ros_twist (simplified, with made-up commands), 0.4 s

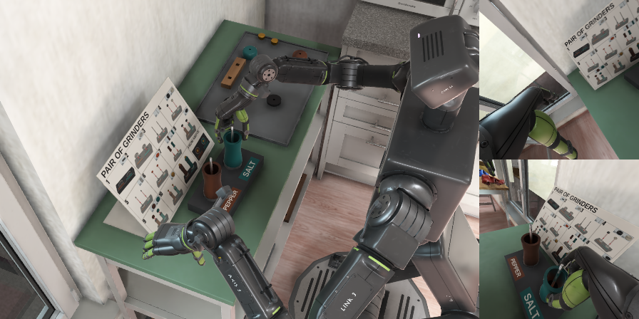R 521 -71 927, -19 33 -93, 87 50 0, 37, tips 14 10 124, 14 79 126, 6 45 63, -10 43 56, -22 42 51. L 475 369 1024, 0 0 -100, -100 0 0, 96, tips 15 12 123, 21 -106 124, 4 -106 125, -13 -107 122, -28 -104 102. Base. Camera 135 848 2085, 23 -58 -78, -93 -36 0

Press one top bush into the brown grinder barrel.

right_twist: {linear: {x: 0.027, y: -0.061, z: 0.031}, angular: {x: 0.00, y: -0.02, z: -0.11}}
right_gripper: {position: 0.047}
right_thumb: {thumb_x: 0.001, thumb_y: -0.006, thumb_z: 0.000}
right_index: {index_x: 0.001, index_y: 0.016, index_z: 0.000}
right_middle: {middle_x: 0.000, middle_y: -0.001, middle_z: 0.025}
right_ring: {ring_x: 0.000, ring_y: -0.007, ring_z: 0.018}
right_little: {little_x: 0.000, little_y: -0.007, little_z: 0.014}
left_twist: {linear: {x: 0.000, y: 0.000, z: 0.000}, angular: {x: 0.00, y: 0.00, z: 0.00}}
left_gripper: {position: 0.096}
left_thumb: {thumb_x: 0.000, thumb_y: 0.000, thumb_z: 0.000}
left_index: {index_x: 0.000, index_y: 0.000, index_z: 0.000}
left_middle: {middle_x: 0.000, middle_y: 0.000, middle_z: 0.000}
left_ring: {ring_x: 0.000, ring_y: 0.000, ring_z: 0.000}
left_little: {little_x: 0.000, little_y: 0.000, little_z: 0.000}
cmd_vel: {linear: {x: 0.000, y: 0.000}, angular: {z: 0.000}}
